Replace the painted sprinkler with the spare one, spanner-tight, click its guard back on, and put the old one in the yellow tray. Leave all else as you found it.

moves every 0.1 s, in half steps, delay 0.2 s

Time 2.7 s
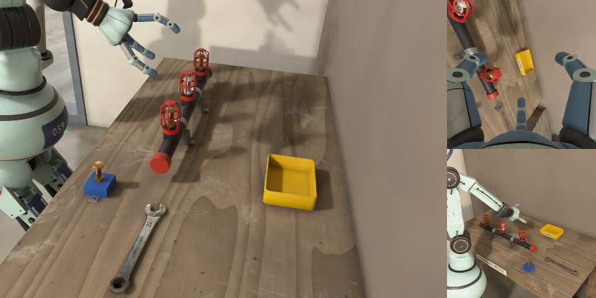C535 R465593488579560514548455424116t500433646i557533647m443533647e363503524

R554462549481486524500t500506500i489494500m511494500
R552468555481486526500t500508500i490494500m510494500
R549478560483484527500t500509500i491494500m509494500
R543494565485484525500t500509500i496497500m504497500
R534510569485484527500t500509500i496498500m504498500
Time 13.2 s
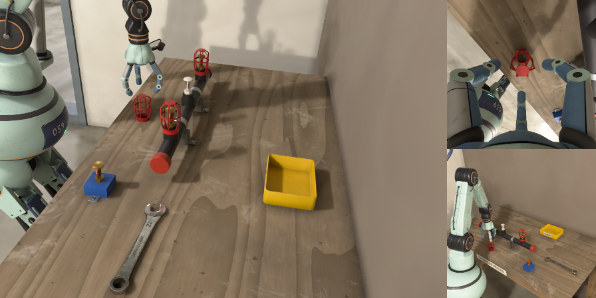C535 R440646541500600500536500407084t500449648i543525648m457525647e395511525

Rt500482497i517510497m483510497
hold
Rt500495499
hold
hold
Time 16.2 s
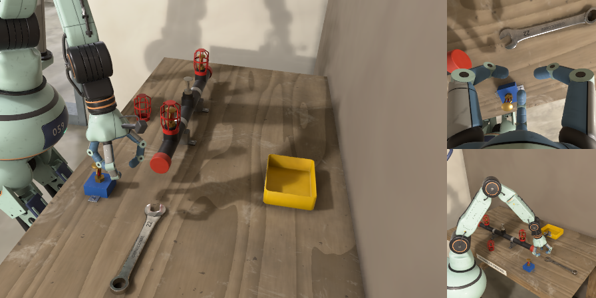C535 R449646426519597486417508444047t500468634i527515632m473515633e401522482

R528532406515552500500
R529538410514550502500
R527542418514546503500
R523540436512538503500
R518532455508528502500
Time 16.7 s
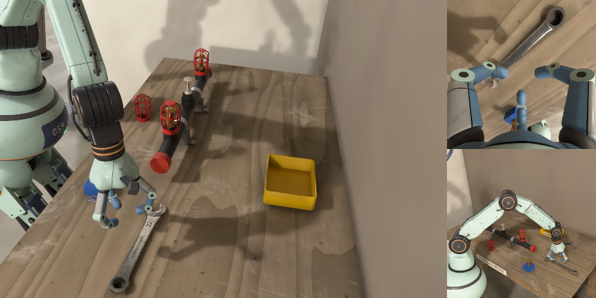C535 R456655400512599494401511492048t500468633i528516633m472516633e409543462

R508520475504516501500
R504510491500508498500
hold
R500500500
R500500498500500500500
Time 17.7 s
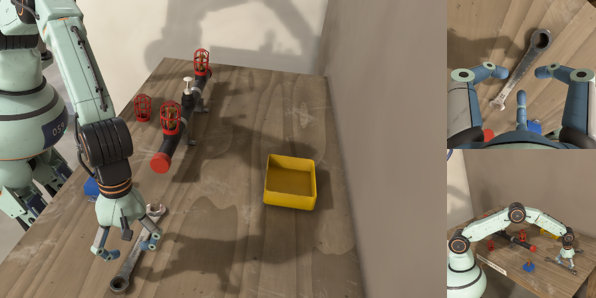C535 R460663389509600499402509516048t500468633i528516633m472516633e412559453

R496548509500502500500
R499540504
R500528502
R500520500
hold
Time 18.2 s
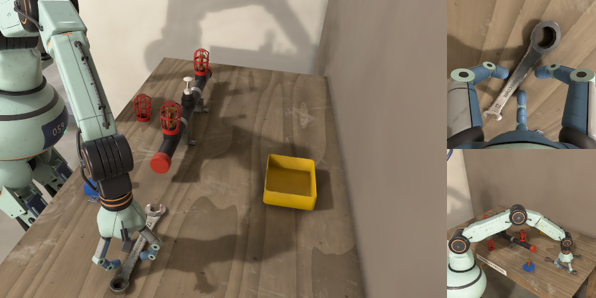C535 R459673391509600499402509517048t500468633i528516633m472516633e413563452

hold
Rt500504503
Rt500517505
Rt500519503
Rt500523497
Rt500526490
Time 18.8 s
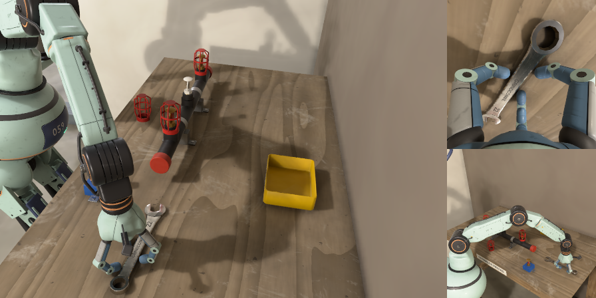C535 R459674391509600499402509517044t500473636i528516633m472516633e414564452

Rt500528483
Rt500528481m500497499
Rt500528480
Rt500527480i499491499
Rt500526479i499489499m501489499
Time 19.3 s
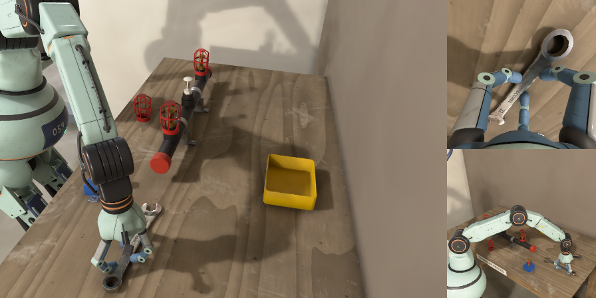C535 R459674391509600499402509517038t500495635i528526633m472525633e414564452

Ri499487499m501487499
hold
R496508501
R498494501
R501478504
R523460516
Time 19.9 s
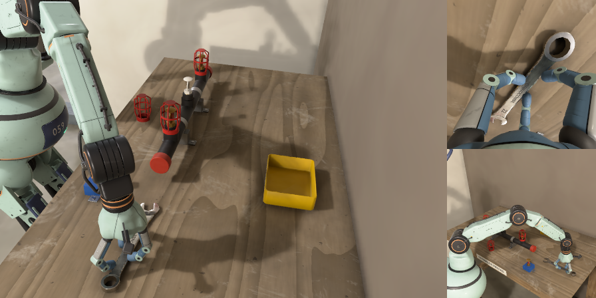C535 R460673391509600498402509517038t500499636i528528633m472528633e414564452

R543454534
R561456553
R570462565
R572466574
R571470578
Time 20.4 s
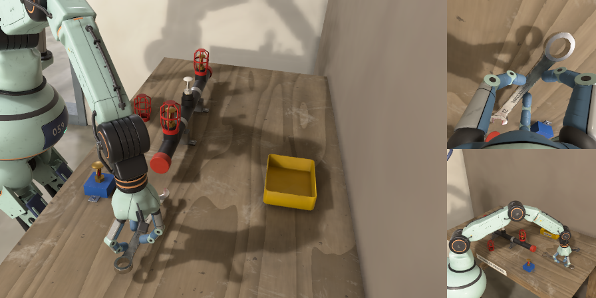C535 R468664398509600498402509517038t500500636i528529633m472529633e416557458

R568474580502496500500
R568476580502488500500
R568478581502478500500
R569478584500470502500
R567478585500466502500
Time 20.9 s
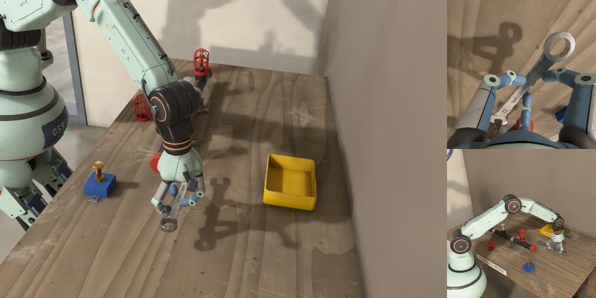C535 R489656422508600499401508511038t500500636i528529633m472529633e426552472

R562480586502464500500
R561482586502466500500
R560482588502466500500
R558482589502466500500
R555484591502464500500
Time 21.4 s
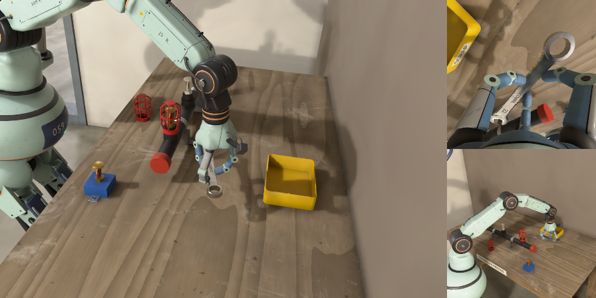C535 R507650446507600501403507479038t500500636i528529633m472529633e433554484

R553484592502464500500
R552484596502466500500
R549486597502466500500
R545486596502466500500
R543488598502466499500
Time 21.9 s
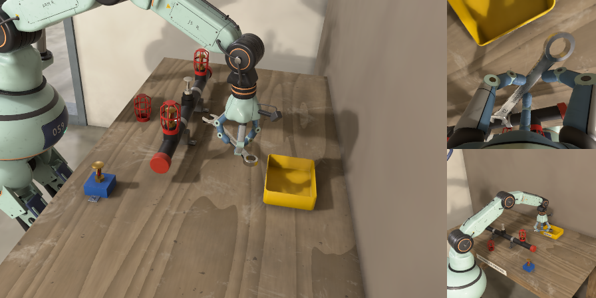C535 R521646471506600503415507448038t500500636i528529633m472529633e440558496

R538488601502464499500
R531490603502464500500
R527488604500466500500
R514492605500466498500
R500494603502466499500
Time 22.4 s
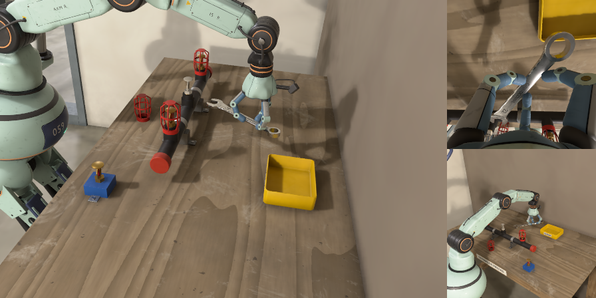C535 R532643499504600506437507423038t500500636i528529633m472529633e445564509

R476498585502470499500
R459504562502474500500
R458502537502484500500
R465500514502494500500
R481498503
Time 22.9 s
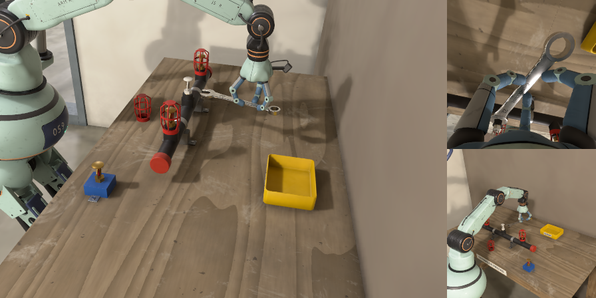C535 R528643521504600507460508409038t500500636i528529633m472529633e443557517

hold
hold
hold
R498500500500498502500
hold
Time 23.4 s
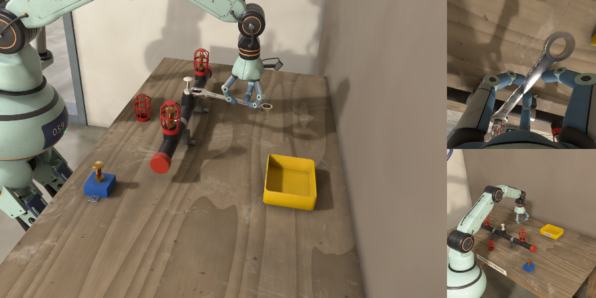C535 R524643523504600508462509408038t500500636i528529633m472529633e440551518

R496500501499498504500
R494500500
R491498502
R491498502
R491498502
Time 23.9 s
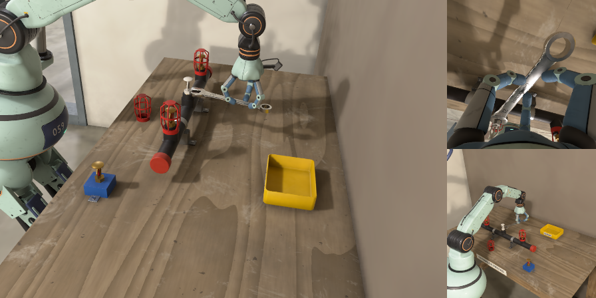C535 R523644523502600507464508407038t500500636i528529633m472529633e440552518

R491498502
R491498502
R492498500500498500500
R492498500
R492498500
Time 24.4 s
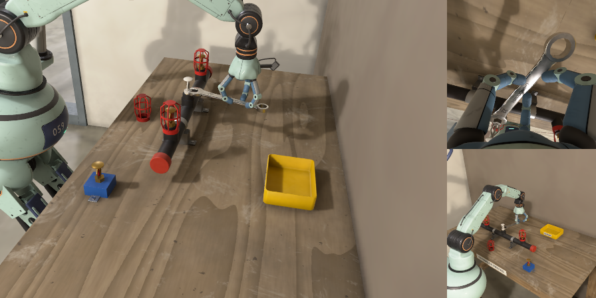C535 R520643524502600507463508407038t500500636i527530633m472529633e438549518

R491498502
R489500501500502502500
R489500501
R491498502502502500500
R489498501
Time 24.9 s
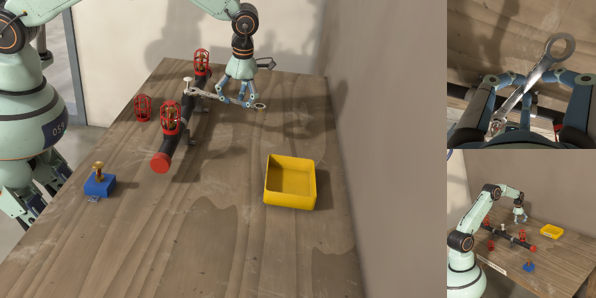C535 R518644524502600507463508407038t500500636i527530633m472529633e437547518

R489498501
R491498502
R491498502
R491498502
R500498500
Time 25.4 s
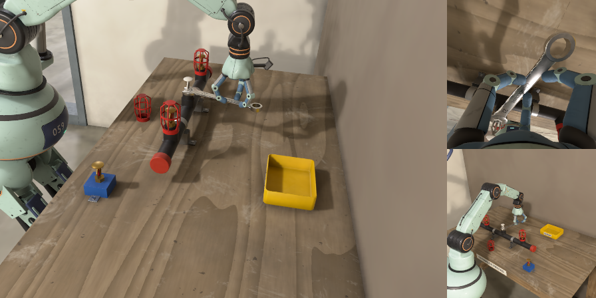C535 R516644524503600508462508408038t500500636i528530633m472529633e436544518

hold
hold
hold
hold
hold
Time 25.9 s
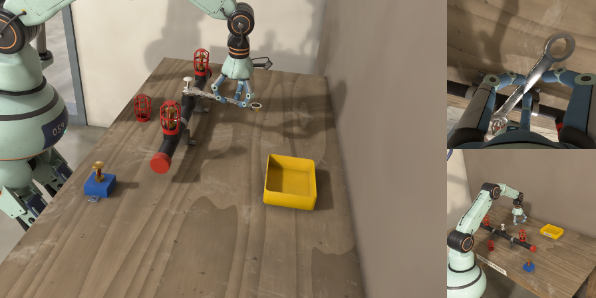C535 R516643524503600508462508408038t500500636i528530633m472529634e436544518

R500498508500498502500
R504500517500494502500
R504500524500490502500
R506498533502486500500
R507498543502480500500
R505498551502474500500
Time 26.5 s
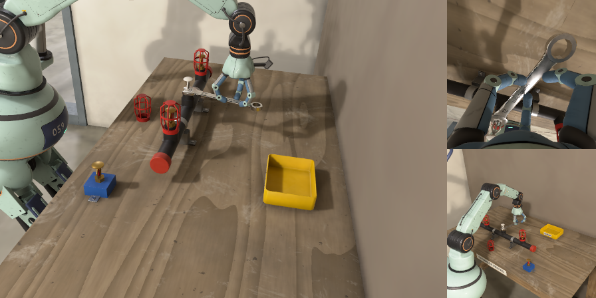C535 R516644526502600507467507406042t500502636i527532633m472531633e437546520

R503498554502470500500
R498498555502468500500
R496500555502464500500
R493500552501464502500
R489498549501464502500
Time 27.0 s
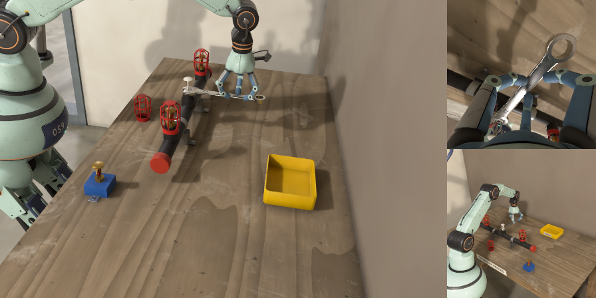C535 R518643538500600508494508400042t500502636i528532633m472532633e438548525

R487498544502464500500
R486500540500468500500
R488500530500474500500
R491498520501480502500
R493498513500488502500
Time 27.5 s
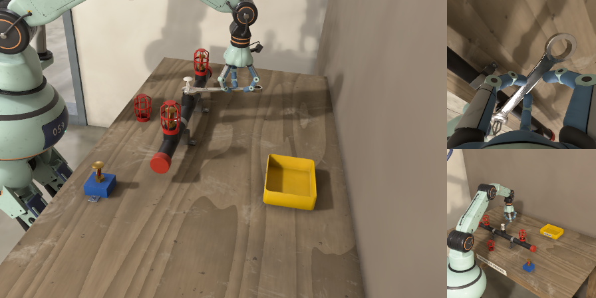C535 R515644549498600507523508403041t500502636i528531633m472531633e438548530

R495500505500494500500
R498498501
R498498500
hold
hold
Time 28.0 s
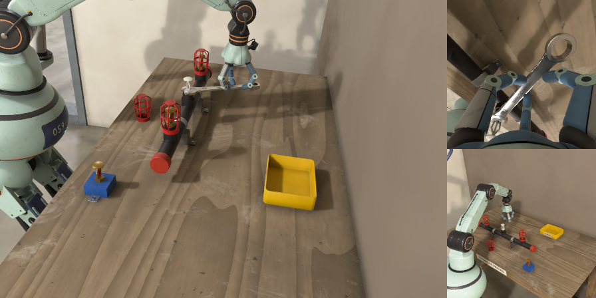C535 R514644552497600508533508406041t500502636i527531633m472530633e437548531

R502498499500502500500
R506498500
R514498503500502500500
R516500508
R519500513
R525498517
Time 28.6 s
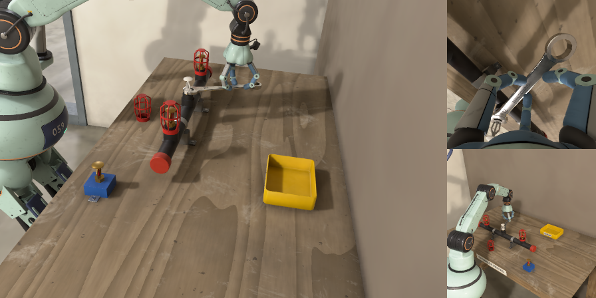C535 R516644553497600508532508405041t500502636i527531633m472530633e439551532

R528496520498494500500
R533492525498486500500
R532488535500478500500
R525488546500468500500
R508504550500464500500
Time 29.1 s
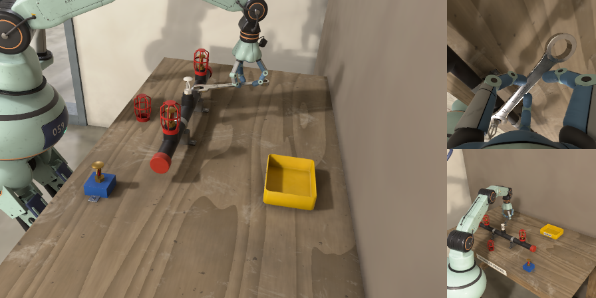C535 R524642559496600507541508409041t500502636i527531633m472530633e444563536

R490524547500464500500
R480540538500462500500
R478550529500462500500
R480556522500462500500
R483558518500462500500
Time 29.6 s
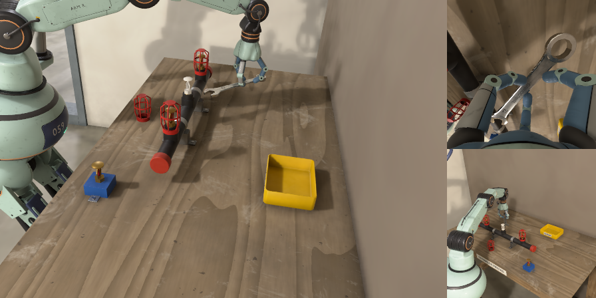C535 R522650571494600506570508429041t500502636i527531633m472530633e445569543

R483560516500462500500
R486560515500464500500
R491556512500466500500
R495552511500470500500
R498538508500482500500
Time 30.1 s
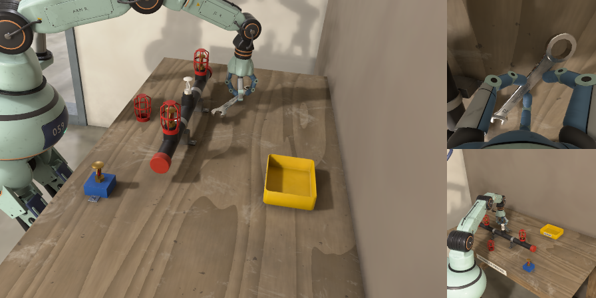C535 R518666575492600504590508458041t500502636i527531633m472530633e446576546

R500526502
R499514498
hold
R500502500
hold
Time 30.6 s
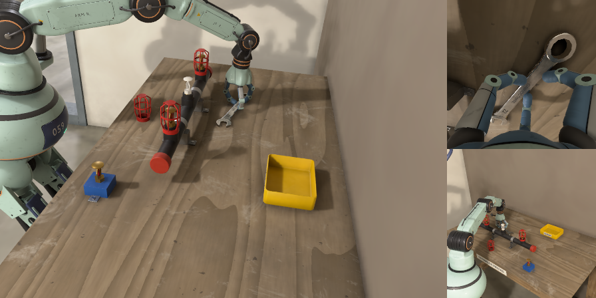C535 R518673576492600503593508465040t500502636i527531633m472530633e446580547

hold
Rt500516484i497490499m503490499
Rt500506495i499496500m501496500
R500500500t500499500i501501501m499501501
R500498500t500496500i503502504m497502504
R500492500t500495500i505504506m495504506
R498484500t500474498i512502513m489504513
R498468500500504500500t500471499i510496511m491495511
R499452498498512500500t500478497i502491505m499490504
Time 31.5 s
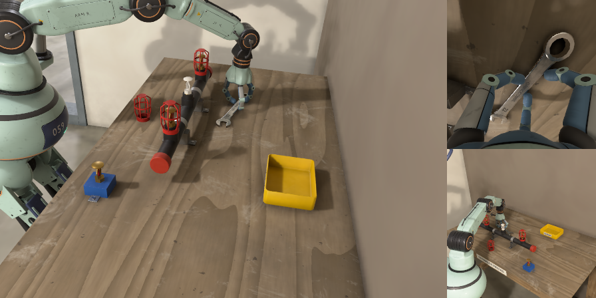C535 R518671576492600503593508465055t500492636i534535641m465535641e446579547

R492432492496530499500i495487496m505487495
R482418483496548499500t500498498i492488491m508489491
R472414472496556501500i493491489m507492489
R464416464496558501500i493494490m507494491
R459422460496558499500i494496495m506496495
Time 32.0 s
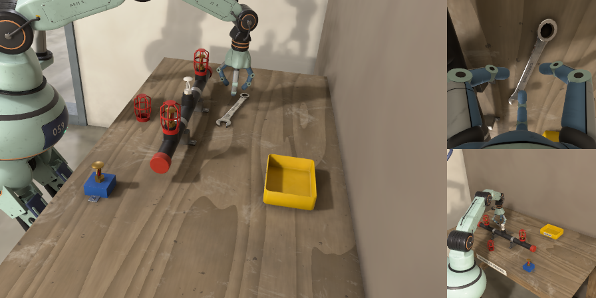C535 R514652572494600503577506436052t500470633i531519638m469519638e441560544

R455424457496560499500i496497498
R452430453496560501500
R449434450496560501500
R444444446496558501500
R441450441496560499500
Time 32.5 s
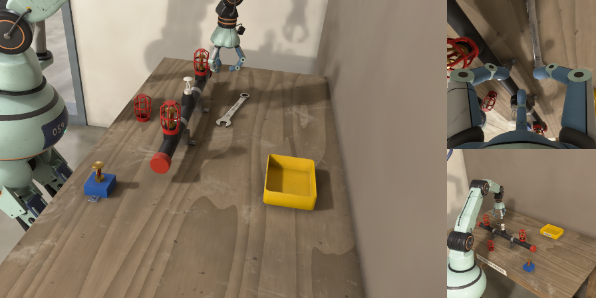C535 R502632560497600502530502405043t500470633i525515633m475515633e428536535

R436462436498560500500
R434474436498558500500
R437494438498556500500
R442512444498552500500
R459522458498540500500
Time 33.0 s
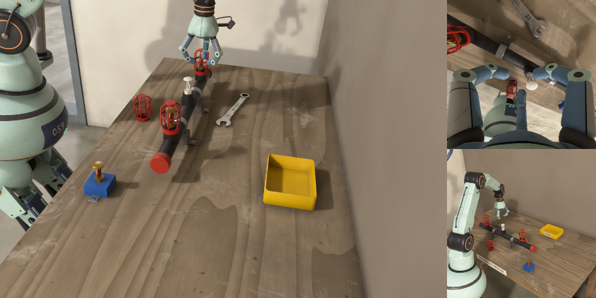C535 R484624543500600501475501403043t500470633i525514633m475515633e411519526

R474526473498528500500
R489520487498516501500
R495510497498508501500
R498504500
hold
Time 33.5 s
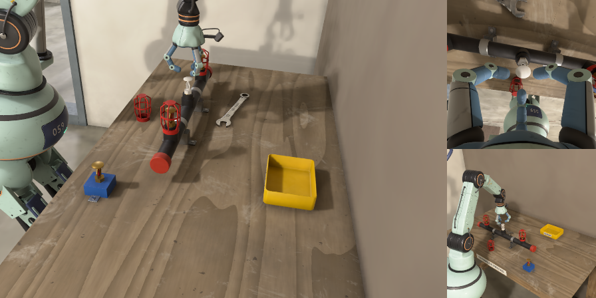C535 R478629536500600499452499412043t500470633i525514633m475515633e407517524

hold
R500522498
R499546496500498500500
R499564496
R500566498
R500554500
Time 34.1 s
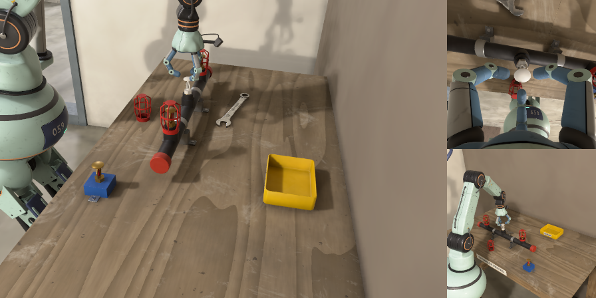C535 R477636535500600499453499412043t500470633i525514633m475515633e412520524

R500536500
R500516500
hold
R500500500
hold
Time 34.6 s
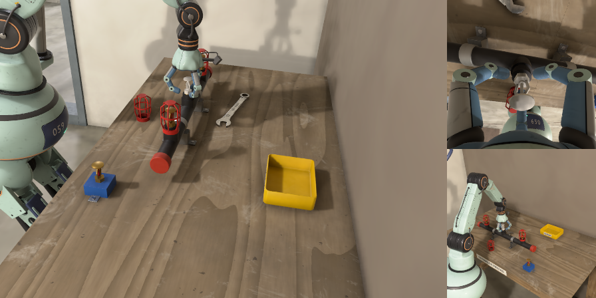C535 R477646535500600499453499412043t500470633i525514633m475515633e416523525

Rt500502500i495497500m505497500
R500500500500498500500
R500500500500496500500t500504500i495497500
R500500500500494500500t500506500i495497500m505497500
Ri495497500m505497500
R500500500500496500500t500504500i498499500m505497500
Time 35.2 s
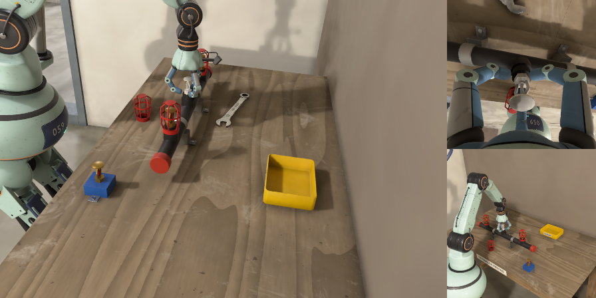C535 R477646535500600499455499410032t500475633i520511633m480512633e416523525

R500500500500496500500t500503500i500500499m505497500
R500500500500496500500t500501500i500500499m501499500
R500500500500494500500t500501498i494497497m504498497
R500500500500490500500t500503497i492495496m506496495
R500500500500482500500t500502498m505497496
